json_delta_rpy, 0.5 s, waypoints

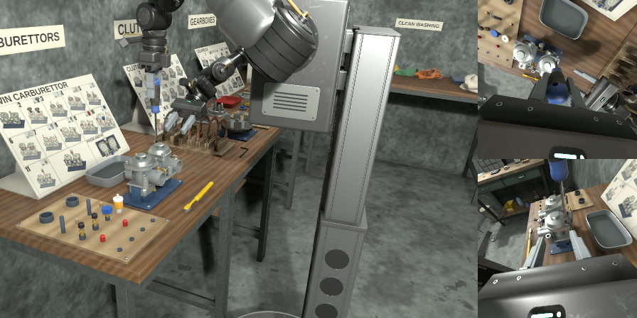R 417 -129 1008, 13 90 -42, 99 -15 0, 48. L 458 -60 1135, 2 2 -100, 4 -100 -2, 33. Base. Camera -19 987 1428, 18 -90 -40, -97 -23 6

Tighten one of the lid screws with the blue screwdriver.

{"right": {"position": {"x": 0.6, "y": -0.7, "z": -0.3}}, "left": {"position": {"x": -2.2, "y": 1.4, "z": 1.4}, "rotation": {"roll": -0.8, "pitch": 1.1, "yaw": 42.0}, "grip": 0.00}, "base": {"forward": -0.2, "left": 0.0, "turn_left": 0.0}}
